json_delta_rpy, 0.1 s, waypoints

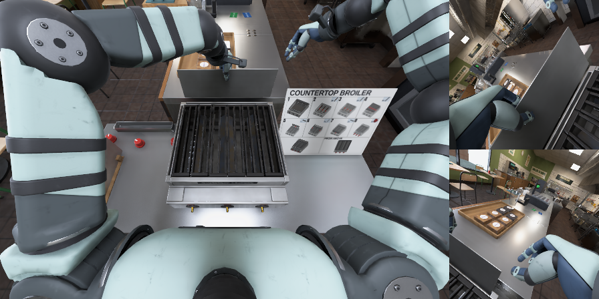R 641 -212 1109, 0 42 -91, 100 1 1, 5, tips 13 27 104, 13 51 105, 5 37 62, -8 34 55. L 630 -9 1037, 6 -6 -100, -97 23 -7, 0, tips 13 -35 104, 17 -45 105, 6 -42 105, -10 -40 102. Base. Head 0 60. Camera 123 -1 1388, 49 0 -87, 0 -100 0

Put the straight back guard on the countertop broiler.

{"right": {"position": {"x": -0.4, "y": 0.0, "z": 0.3}, "rotation": {"roll": -0.1, "pitch": 0.0, "yaw": 0.0}, "grip": 0.07, "thumb": {"thumb_x": 0.5, "thumb_y": 0.9, "thumb_z": 0.3}, "index": {"index_x": 0.0, "index_y": -0.1, "index_z": 0.0}, "middle": {"middle_x": 0.2, "middle_y": 0.1, "middle_z": -0.1}, "ring": {"ring_x": 0.0, "ring_y": 0.0, "ring_z": 0.1}}, "left": {"position": {"x": -0.5, "y": -0.7, "z": 3.0}, "rotation": {"roll": 0.0, "pitch": -0.2, "yaw": -0.5}, "thumb": {"thumb_x": -0.7, "thumb_y": -33.2, "thumb_z": -21.0}, "index": {"index_x": -2.0, "index_y": 23.4, "index_z": -13.2}, "middle": {"middle_x": -1.3, "middle_y": 9.2, "middle_z": -5.2}, "ring": {"ring_x": 0.5, "ring_y": 3.0, "ring_z": -1.5}}, "base": {"forward": 0.1, "left": 0.0, "turn_left": 0.0}, "head": {"pan": 0.7, "tilt": -0.6}}
